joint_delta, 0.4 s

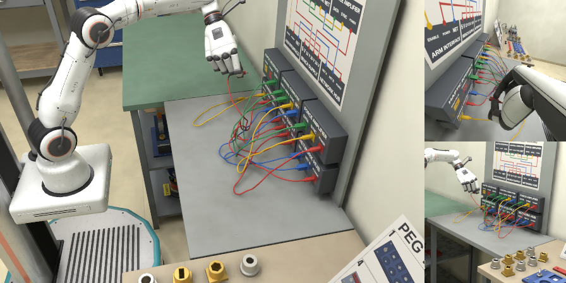R joints -30 28 66 -80 116 98, 688 156 171, 37 -6 -93, -16 -99 -1, 0, tips 24 53 154, 26 78 156, 9 64 89, -15 61 79, -31 60 72. Torso joints 320. Base. Camera 428 -953 775, 11 78 -62, 99 -16 -3

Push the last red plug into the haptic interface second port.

R518636278337772367501t504524486i505478485m500500500r500500500l501500500
